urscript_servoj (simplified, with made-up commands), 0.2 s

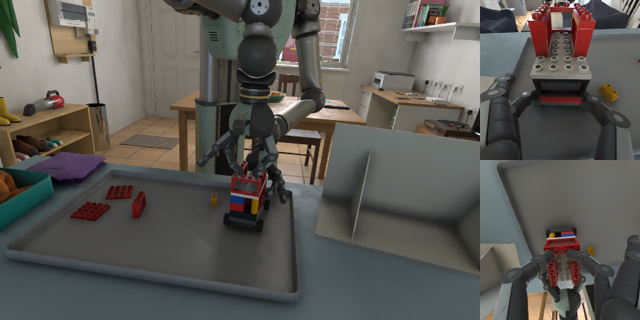R joints 97 48 -114 96 -71 2 -84, 532 -305 158, 0 0 -100, -74 -67 0, 18, tips 0 -18 142, 23 100 131, 0 18 144, -23 101 130. L joints 16 8 -76 88 19 -27 107, 452 -221 48, 62 -65 -43, -74 -67 -7, 58, tips 0 40 145, 23 -77 145, 0 -36 147, -23 -78 145. Torso joints 786. Base. Camera 983 -638 410, -76 52 -38, 54 84 6
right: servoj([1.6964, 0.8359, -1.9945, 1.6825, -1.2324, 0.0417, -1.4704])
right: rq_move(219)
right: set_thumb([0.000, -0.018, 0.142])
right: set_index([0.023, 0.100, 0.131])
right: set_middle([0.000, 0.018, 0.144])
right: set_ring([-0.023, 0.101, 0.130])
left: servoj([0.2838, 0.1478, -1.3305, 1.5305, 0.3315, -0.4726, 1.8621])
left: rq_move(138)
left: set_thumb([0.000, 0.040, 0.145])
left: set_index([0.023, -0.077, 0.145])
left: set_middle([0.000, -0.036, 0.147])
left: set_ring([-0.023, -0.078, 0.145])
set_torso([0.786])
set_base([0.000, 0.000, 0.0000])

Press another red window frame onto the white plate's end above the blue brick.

right: servoj([1.6993, 0.8371, -1.9969, 1.6877, -1.2491, 0.0448, -1.4656])
right: rq_move(255)
right: set_thumb([0.000, -0.009, 0.140])
right: set_index([0.023, 0.094, 0.136])
right: set_middle([0.000, 0.001, 0.138])
right: set_ring([-0.023, 0.095, 0.135])
left: servoj([0.2841, 0.1488, -1.3326, 1.5352, 0.3363, -0.4785, 1.8553])
left: rq_move(168)
left: set_thumb([0.000, 0.021, 0.141])
left: set_index([0.023, -0.078, 0.145])
left: set_middle([0.000, -0.007, 0.139])
set_torso([0.785])
set_base([0.000, 0.000, -0.0003])
